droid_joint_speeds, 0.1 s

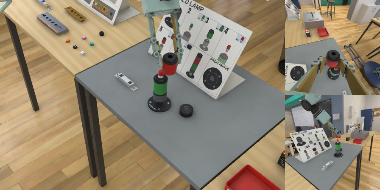R joints 19 52 60 -37 87 -59, 824 -492 230, -42 -50 -76, -74 67 -2, 53. Torso joints 78. Base. Camera -48 -996 1009, 59 42 -69, 58 -81 0

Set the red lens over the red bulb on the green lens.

[-0.11, -0.01, 0.16, -0.14, 0.05, 0.17, 0.75, 0.000, 0.000, 0.000, 0.00]
